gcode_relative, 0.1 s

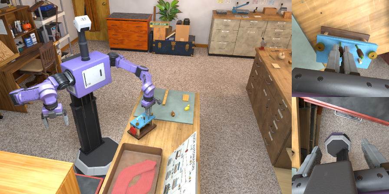R 418 -481 333, 0 0 -100, -57 -82 0, 94. L 608 77 171, 1 0 -100, -3 -100 0, 11. Base. Camera 1397 -844 1130, -55 62 -56, 75 66 -1

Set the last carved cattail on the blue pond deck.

T2 G91 G1 X0.0 Y0.0 Z0.0 A0.0 B0.0 C0.0 S0.0
